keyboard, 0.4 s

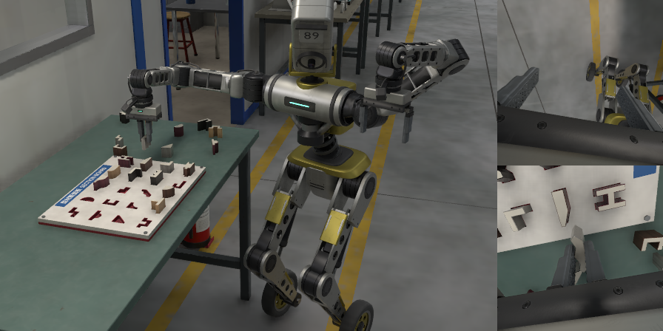R -353 800 1926, 0 100 0, -96 0 27, 14. L 352 613 1503, 0 100 0, -80 0 60, 110. Base. Camera 907, 0 42 91, 100 1 0

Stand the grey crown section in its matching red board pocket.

R> d7 s50 e30 x14
